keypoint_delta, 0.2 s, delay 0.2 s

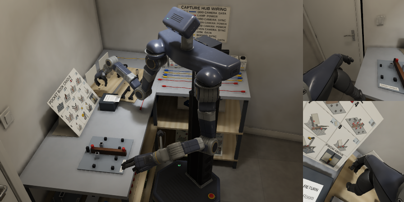R -422 1138 1764, 4 99 10, -95 0 31, 38, tips 15 21 124, 24 73 126, 7 73 125, -10 40 66, -21 39 60. L -136 1063 928, -45 80 38, 86 28 43, 96, tips 15 12 123, 23 -106 124, 6 -106 125, -10 -40 66, -21 -39 60. Base. Camera 1260, -3 60 80, 100 5 0

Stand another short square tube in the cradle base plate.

R487510589498497517507496516t500500500i500499499m500500500r500500500l500500500 L500500500t500500500i499500500m500500500r500500500l500500501 B500500500
